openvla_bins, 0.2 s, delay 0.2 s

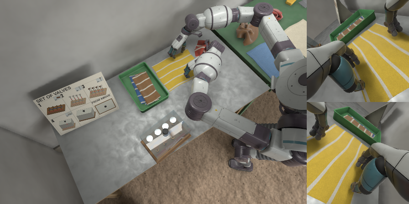R 184 -363 1511, 7 42 90, -83 52 -18, 56, tips 21 20 153, 30 96 155, 6 96 154. L 280 -211 1434, 6 42 91, 93 -35 10, 56, tips 21 -20 153, 30 -96 154, 6 -96 155. Base. Camera 1268, -6 -42 -91

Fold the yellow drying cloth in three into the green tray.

128 129 130 128 128 128 119 128 128 128 128 128 128 128 128 128 128 129 130 128 128 128 120 128 128 128 128 128 128 128 128 128 128 128 128
